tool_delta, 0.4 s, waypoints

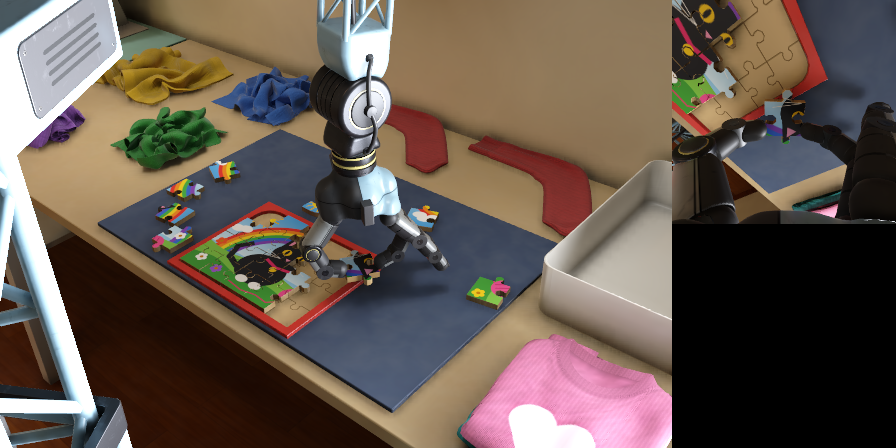R 7 705 912, 3 100 0, 97 -3 24, 41, tips 0 -34 158, 30 113 167, 0 30 160, -30 114 165. Camera 1520, -2 56 83, 100 4 0

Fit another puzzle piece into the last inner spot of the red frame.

R532481500500502413485t500502500i500505496m500496500r500500500
